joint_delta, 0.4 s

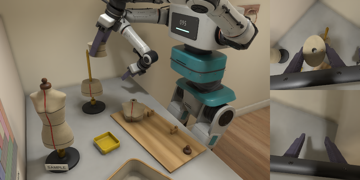R joints 96 16 -132 127 -105 103 8, 318 -273 78, 21 -72 -66, -96 -28 0, 64. L joints 122 15 -105 85 -73 61 29, 552 -44 339, 38 -32 -87, -65 -76 0, 62. Torso joints 367. Base. Camera 748 808 604, -36 -81 -47, -91 41 -1

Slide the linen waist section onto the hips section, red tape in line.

L508475495482494503543490 B500500500
